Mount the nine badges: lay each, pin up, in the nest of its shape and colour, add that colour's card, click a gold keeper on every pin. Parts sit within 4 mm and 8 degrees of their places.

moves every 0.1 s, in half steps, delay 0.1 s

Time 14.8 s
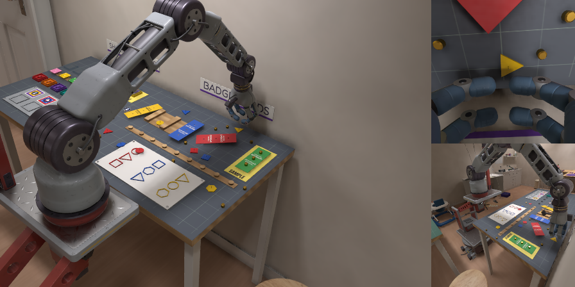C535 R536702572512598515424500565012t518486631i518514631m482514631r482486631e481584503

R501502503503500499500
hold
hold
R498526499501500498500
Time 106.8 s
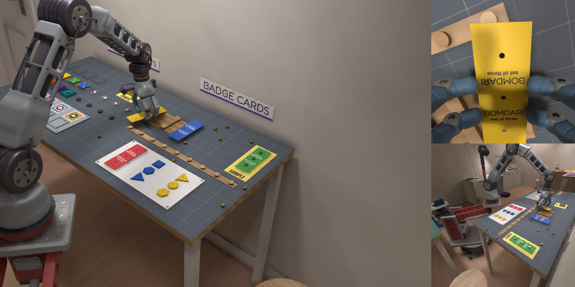C535 R444705575508599494444510582047t519468633i518531631m482531631r482470631e405587510

R539500392501490503500
R537498391501490503500
R537500391501490503500
R540500391501490503500
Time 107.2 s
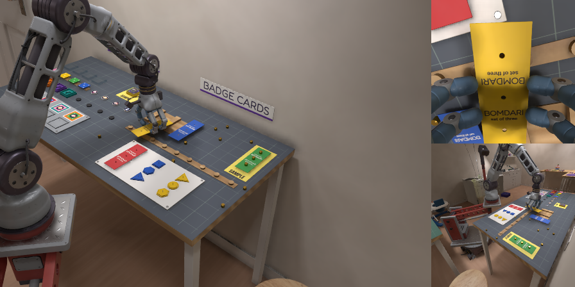C535 R452705552507600496438507578047t519468633i518531631m482531631r482470631e408579496

R540500391501490503500
R540500391501490503500
R539500392501490503500
R538500390501490503500
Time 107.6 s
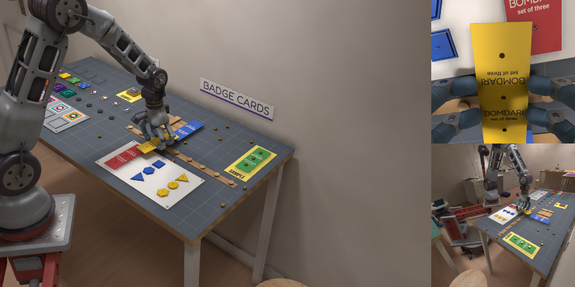C535 R461705529505600498432504573047t519468633i518531631m482531631r482470631e411574484

R538500390501490503500
R538500390500490504500
R538502394498490503500
R536506397499492502500
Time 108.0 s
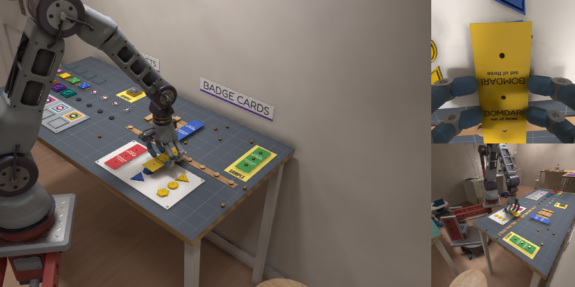C535 R469705506502600500427502568047t519468633i518531631m482531631r482470631e414572472

R534508408499492502500
R527510427499494502500
R518512448499496502500
R510508473
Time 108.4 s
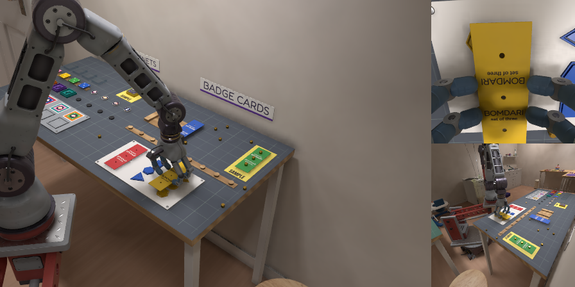C535 R476707487500600500423500564047t519468633i518531631m482531631r482470631e418572464

hold
R500500500
hold
R500500500500498500500
